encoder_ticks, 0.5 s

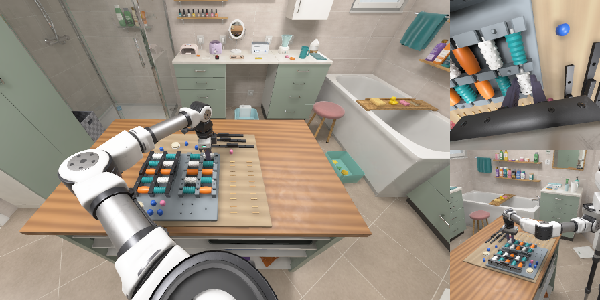R joints -47 94 94 95 83 83 52, 774 -22 50, -2 -7 -100, 99 -16 -1, 24. Torso joints 644. Base. Camera 251 -13 589, 71 -11 -70, -16 -99 0
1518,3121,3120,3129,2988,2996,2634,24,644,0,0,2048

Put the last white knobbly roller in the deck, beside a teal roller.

1534,3133,3140,3138,3014,3000,2608,0,644,0,0,2048
